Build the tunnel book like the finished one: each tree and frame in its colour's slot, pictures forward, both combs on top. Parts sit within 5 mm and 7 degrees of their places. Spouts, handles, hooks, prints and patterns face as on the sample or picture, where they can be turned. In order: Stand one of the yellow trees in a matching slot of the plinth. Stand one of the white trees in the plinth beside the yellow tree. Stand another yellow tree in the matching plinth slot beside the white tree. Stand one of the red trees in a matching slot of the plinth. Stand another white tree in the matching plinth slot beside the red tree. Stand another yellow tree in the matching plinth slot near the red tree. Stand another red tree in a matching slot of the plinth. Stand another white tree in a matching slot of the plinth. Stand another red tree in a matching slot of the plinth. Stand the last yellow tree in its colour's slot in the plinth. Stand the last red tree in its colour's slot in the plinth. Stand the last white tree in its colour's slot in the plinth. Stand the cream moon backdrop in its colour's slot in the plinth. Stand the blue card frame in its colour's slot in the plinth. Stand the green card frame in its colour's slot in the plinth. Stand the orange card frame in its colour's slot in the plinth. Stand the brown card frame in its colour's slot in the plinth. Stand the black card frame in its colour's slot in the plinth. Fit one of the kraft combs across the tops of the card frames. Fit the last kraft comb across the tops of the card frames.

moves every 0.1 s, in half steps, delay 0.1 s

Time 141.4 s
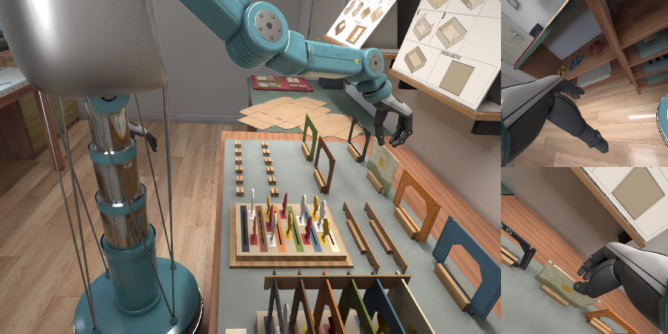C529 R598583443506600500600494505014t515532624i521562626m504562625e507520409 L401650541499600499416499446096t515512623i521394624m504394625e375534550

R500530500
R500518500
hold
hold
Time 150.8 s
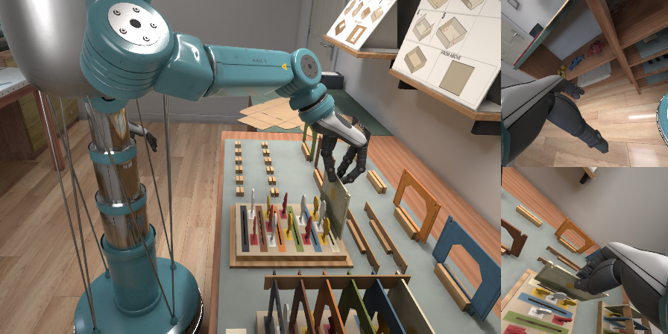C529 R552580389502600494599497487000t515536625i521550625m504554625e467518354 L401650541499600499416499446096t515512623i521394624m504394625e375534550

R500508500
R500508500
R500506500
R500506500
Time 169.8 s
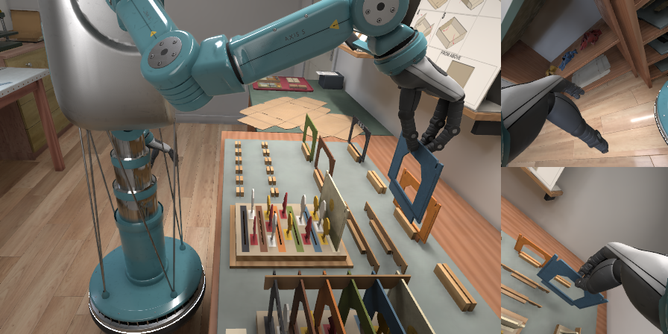C529 R570549367508600496600492495000t515539624i521554626m504554626e479530377 L413684576499600500408499460096t515512623i521394624m504394625e371568581

R415502563497492500500
R416510562497490500500
R416520562497488500500
R428536554498490501500
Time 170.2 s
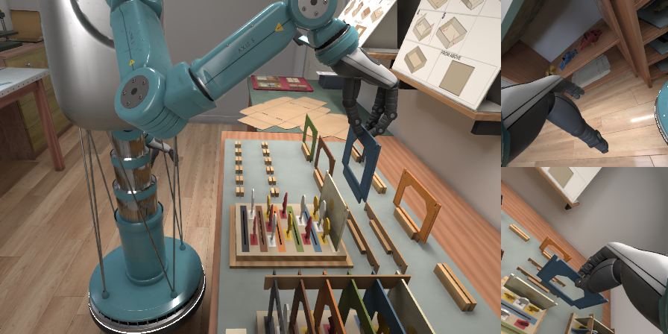C529 R552550380509599495600491502000t515539624i521554626m504554626e467544378 L413684576499600500408499460096t515512623i521394624m504394625e371568581

R445554544498492501500
R467556529
R486542515
R496524505501498502500
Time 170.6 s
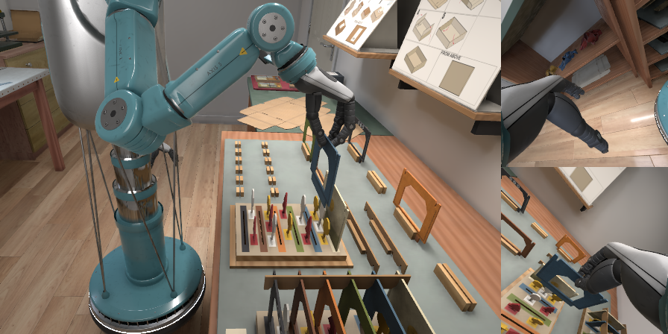C529 R542560388510599493599491507000t515539624i521554626m504554626e455554383 L413684576499600500408499460096t515512623i521394624m504394625e371568581

R501510502
hold
hold
R500500500
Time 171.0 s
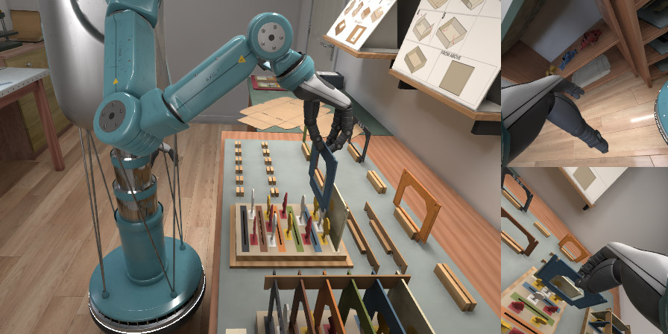C529 R542562388509599494599491507000t515539624i521554626m504554626e454556384 L413684576499600500408499460096t515512623i521394624m504394625e371568581

R500508500
R500520500
R500538500
R501552502499500498500
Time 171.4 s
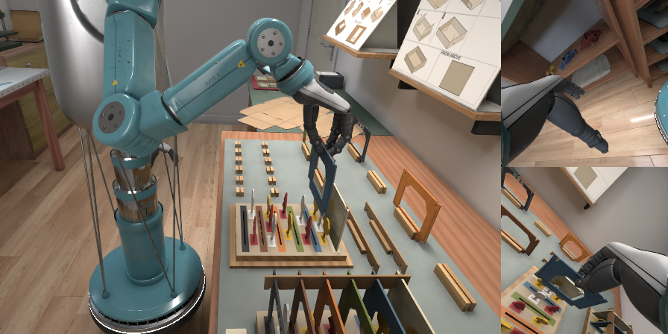C529 R542565388509599494599491507000t515539624i521554626m504554626e453557385 L413684576499600500408499460096t515512623i521394624m504394625e371568581

R500560503
R498558501500500497500
R498544501
R500528500
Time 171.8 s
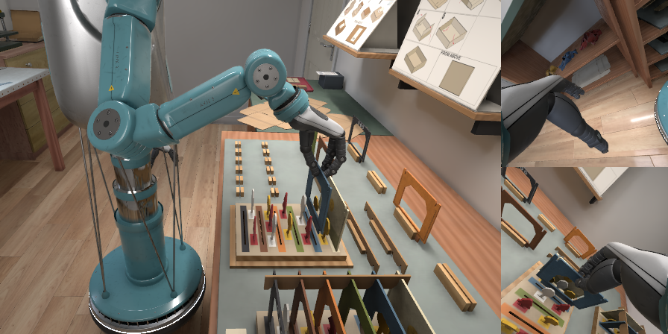C529 R542577389511599494599490507000t515539624i521554626m504554626e449561389 L413684576499600500408499460096t515512623i521394624m504394625e371568581

R501514502
hold
hold
hold
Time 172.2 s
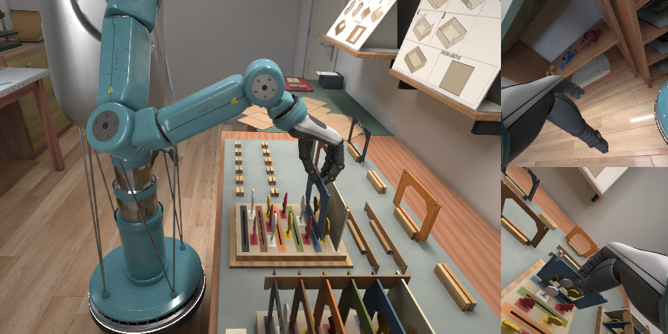C529 R542580389511599494599490507000t515539624i521554626m504554626e447562390 L413684576499600500408499460096t515512623i521394624m504394625e371568581

hold
R500500500
R499502498
R499504498
R500506500
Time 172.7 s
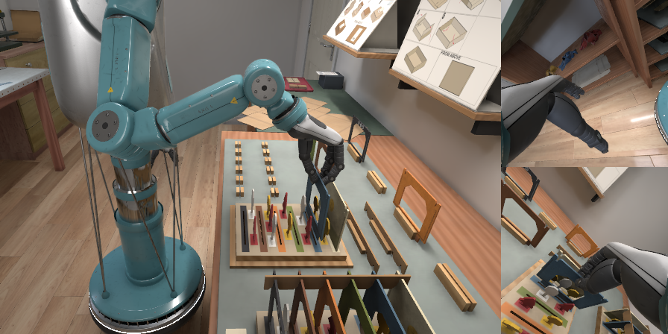C529 R542580389511599494599490507000t515539624i521554626m504554626e447562390 L413684576499600500408499460096t515512623i521394624m504394625e371568581

R500508500
R500508500
R500508500
R500508500
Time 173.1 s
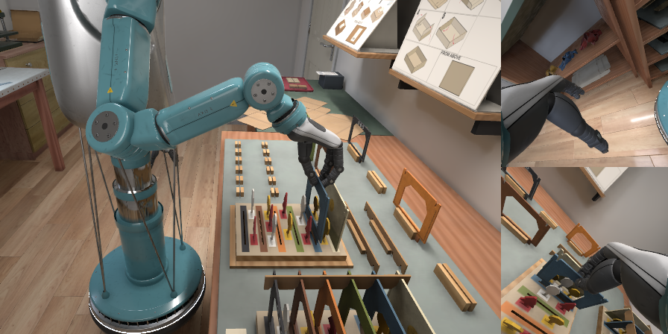C529 R542582389511599494599490508000t515539624i521554626m504554626e447563391 L413684576499600500408499460096t515512623i521394624m504394625e371568581

R500506503
R499504506
R499502506
R500502503
